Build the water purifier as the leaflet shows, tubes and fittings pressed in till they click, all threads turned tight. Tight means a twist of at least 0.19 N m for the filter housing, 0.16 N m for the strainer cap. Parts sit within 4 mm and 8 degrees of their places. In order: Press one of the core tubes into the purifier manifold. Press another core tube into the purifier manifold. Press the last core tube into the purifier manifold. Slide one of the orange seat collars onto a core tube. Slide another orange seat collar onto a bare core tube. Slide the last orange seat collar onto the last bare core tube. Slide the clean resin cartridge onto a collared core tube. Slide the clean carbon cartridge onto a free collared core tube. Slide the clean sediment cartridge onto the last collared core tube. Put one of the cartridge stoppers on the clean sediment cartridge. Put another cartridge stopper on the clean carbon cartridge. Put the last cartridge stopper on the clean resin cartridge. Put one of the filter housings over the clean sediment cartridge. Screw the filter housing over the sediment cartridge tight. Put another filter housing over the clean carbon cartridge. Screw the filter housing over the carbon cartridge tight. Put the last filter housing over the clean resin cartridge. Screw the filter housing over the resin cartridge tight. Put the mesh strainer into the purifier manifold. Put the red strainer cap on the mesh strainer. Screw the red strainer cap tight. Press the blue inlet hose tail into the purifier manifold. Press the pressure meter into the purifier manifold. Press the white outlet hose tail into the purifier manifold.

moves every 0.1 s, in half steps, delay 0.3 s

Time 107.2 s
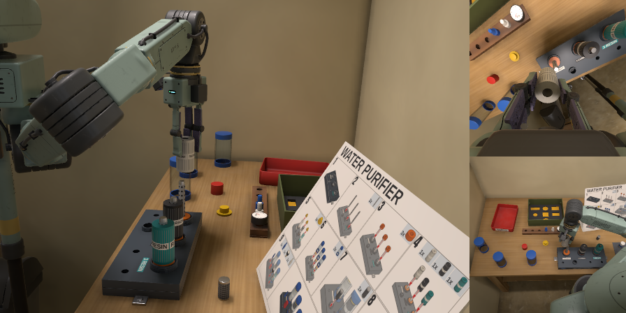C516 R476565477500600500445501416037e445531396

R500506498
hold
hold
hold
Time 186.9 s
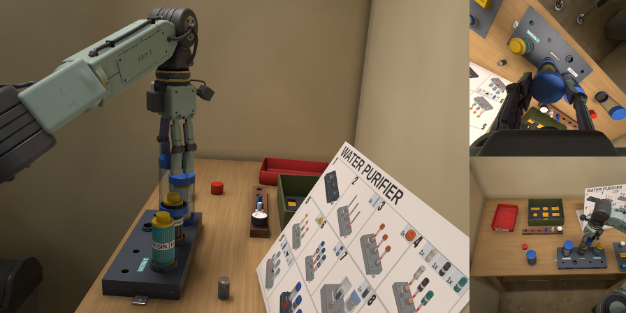C516 R474567450500600500440500580055e433536377

R500518500e497508495
R500512500
hold
hold
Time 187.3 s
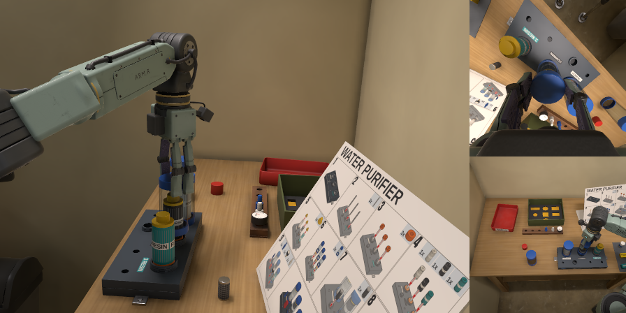C516 R474576450500600500440500580055e430536375

hold
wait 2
R500506500
R500512500
R500516500
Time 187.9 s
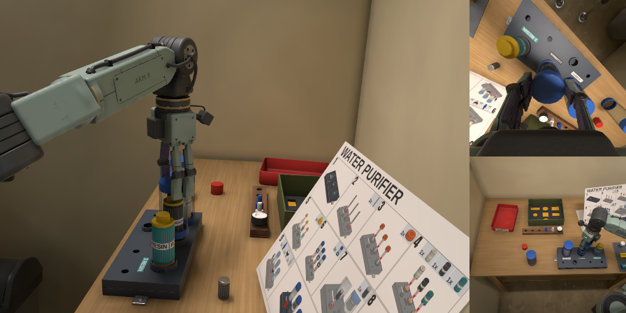C516 R474577450500600500440500580055e430537374

R500514500
hold
hold
hold
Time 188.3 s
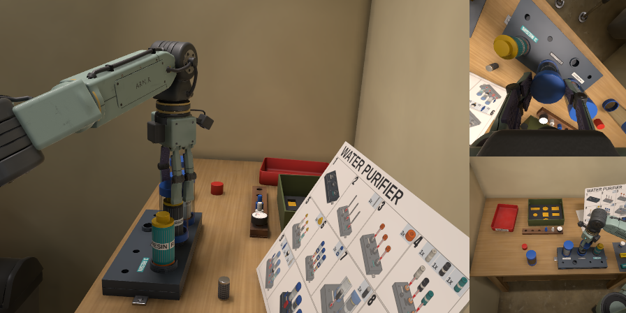C516 R474579450500600500440500580056e430539374

R500504500500526500500e492486500
R500504500500558500500
R500504500500586500500e476458503
R502504500500604500500
R502504498500616500500e482470504
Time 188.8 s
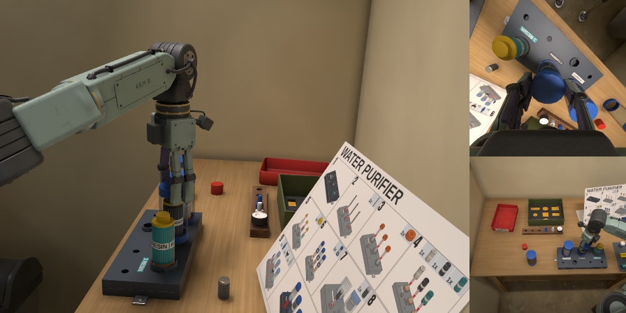C516 R474579450500600500445500584055e430538374

R502504498500618500500e490484502
R502504498500616500500e498496500
R502504498500618500500e504510497
R502504498500618500500e502506498
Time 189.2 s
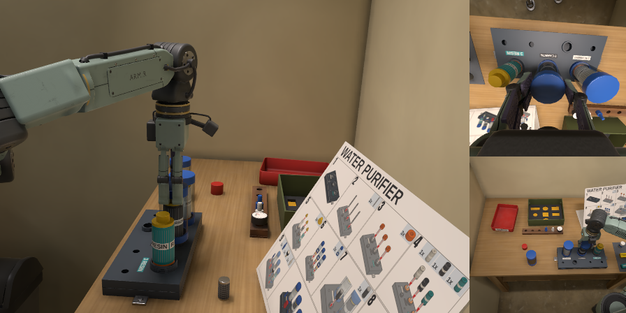C516 R474579451500600500521500598055e425530375

R502504498500618500500e500502498
R500504498500616500500e500502498
R500504498500620500500e496498499
R500504498500618500500e500504498
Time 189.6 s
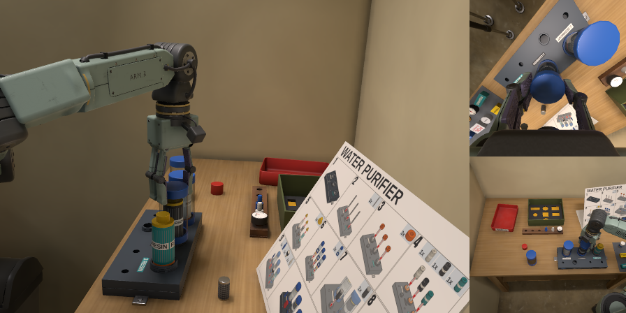C516 R474580451500600500580500559055e426530375

R500504498500618500500e498500498
R500504498500616500500e498500498
R500504498500620500500e498502498
R500504498500616500500e496498499
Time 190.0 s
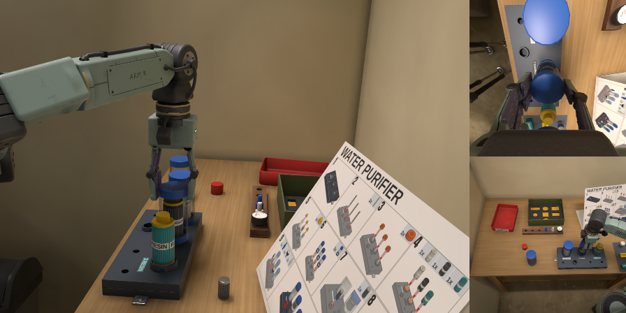C516 R474580451500600500598500481055e426530375

R500504498500616500500e500502498
R500504498500618500500e504510497
R500504498500618500500e500504498
R498504498500618500500e502506500
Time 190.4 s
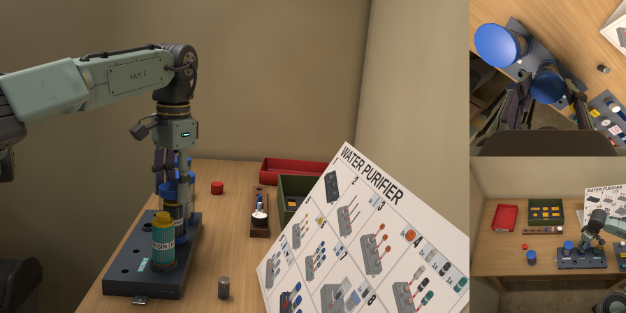C516 R474580451500600500553500415055e425530375

R498504498500618500500e498500498
R498504498500616500500e500502500
R498504498500616500500e500502500
R500504498500616500500e496496501
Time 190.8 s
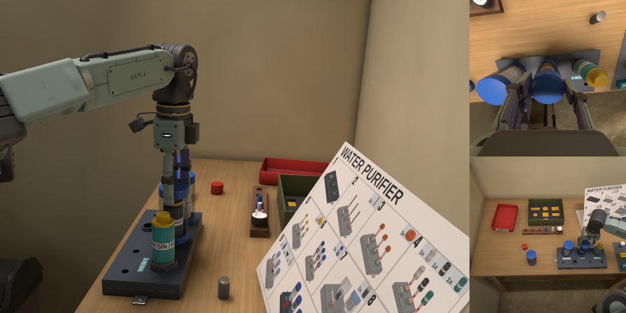C516 R474580450500600500473500404055e426530375

R500502500500612500500e496492501
R500502500500600500500e498496500
R500502500500576500500
R500502500500544500500
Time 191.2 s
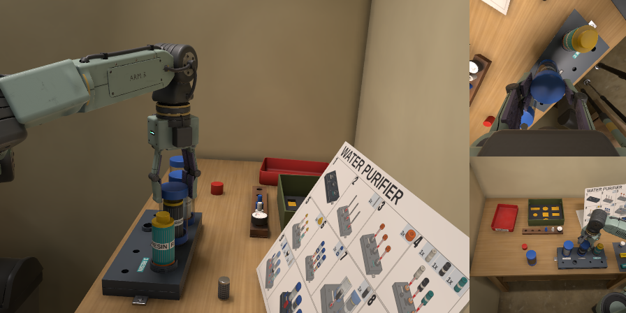C516 R474580450500600500412500453055e426530375

R500502500500518500500
hold
hold
R500502500500500500512
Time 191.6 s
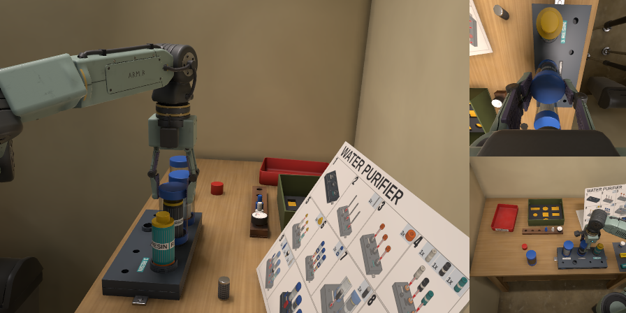C516 R474580450500600500400500508055e424528375

hold
hold
R500500500500498500500
R500500500500494500500
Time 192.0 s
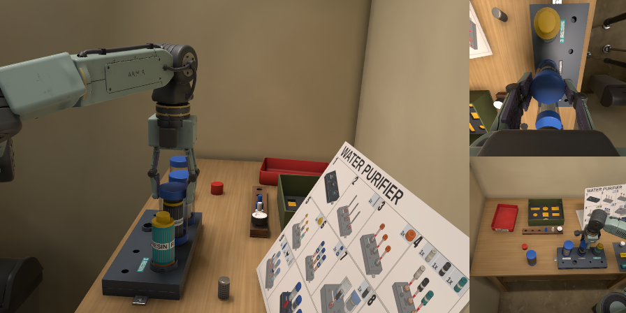C516 R474580450500600500400500509056e424528375

R500500500500472500500
R500500500500444500500
R500500500500416500500
R500500500500394500500
